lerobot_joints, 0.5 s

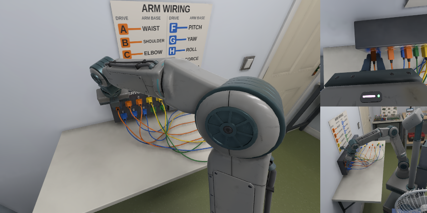R joints -20 14 37 88 -26 58 38, 449 402 133, 43 20 -88, 44 -90 0, 15. Torso joints 356. Base. Head 6 36. Camera 8 158 464, 81 9 -58, 11 -99 0
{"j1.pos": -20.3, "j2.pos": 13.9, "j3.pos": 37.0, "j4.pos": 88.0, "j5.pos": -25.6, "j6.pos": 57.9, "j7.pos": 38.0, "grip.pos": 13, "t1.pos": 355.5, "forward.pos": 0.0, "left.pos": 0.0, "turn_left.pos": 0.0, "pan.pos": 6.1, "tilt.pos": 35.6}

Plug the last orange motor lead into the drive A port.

{"j1.pos": -19.7, "j2.pos": 12.5, "j3.pos": 36.9, "j4.pos": 89.9, "j5.pos": -25.3, "j6.pos": 55.7, "j7.pos": 38.3, "grip.pos": 23, "t1.pos": 355.7, "forward.pos": 0.8, "left.pos": 0.0, "turn_left.pos": -0.1, "pan.pos": 6.1, "tilt.pos": 35.6}
